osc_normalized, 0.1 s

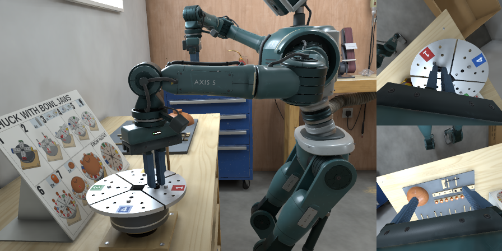R 402 -108 283, 0 0 -100, 0 100 0, 110. L 420 587 125, 0 0 -100, 78 62 0, 10. Base. Camera 262 1182 403, 14 -96 -26, -99 -12 -6

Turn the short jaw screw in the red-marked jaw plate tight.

[0.000, 0.000, 0.000, 0.000, 0.000, 0.000, -1.00, 0.000, 0.000, 0.000, 0.000, 0.000, -0.009, 1.00, 0.000, 0.000, 0.000]
